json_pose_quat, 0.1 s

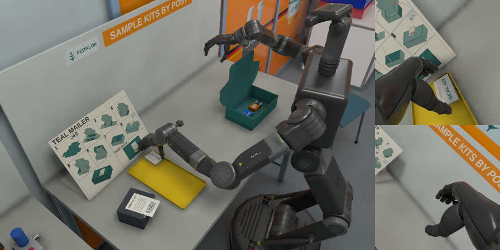R 494 -188 341, 36 8 -93, 91 19 37, 67, tips 15 6 124, 21 88 125, 4 88 125, -12 89 122, -27 90 109. L 613 255 53, 3 -1 -100, -96 29 -3, 89, tips 15 5 125, 21 -99 126, 4 -99 126, -13 -100 122, -28 -99 105. Base. Camera 35 1122 1125, 32 -68 -66, -91 -41 -2
{"right": {"position": [0.494, -0.188, 0.341], "rotation": [0.115, 0.620, 0.762, 0.149], "gripper": 0.067, "thumb": [0.015, 0.006, 0.124], "index": [0.021, 0.088, 0.125], "middle": [0.004, 0.088, 0.125], "ring": [-0.012, 0.089, 0.122], "little": [-0.027, 0.090, 0.109]}, "left": {"position": [0.613, 0.255, 0.053], "rotation": [0.009, -0.598, 0.802, -0.012], "gripper": 0.089, "thumb": [0.015, 0.005, 0.125], "index": [0.021, -0.099, 0.126], "middle": [0.004, -0.099, 0.126], "ring": [-0.013, -0.100, 0.122], "little": [-0.028, -0.099, 0.105]}, "base": [0.000, 0.000, 0.000]}

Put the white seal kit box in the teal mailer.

{"right": {"index": [0.021, 0.087, 0.125]}, "left": {"position": [0.613, 0.254, 0.034], "rotation": [0.010, -0.598, 0.802, -0.012], "index": [0.021, -0.099, 0.125], "little": [-0.027, -0.099, 0.105]}}
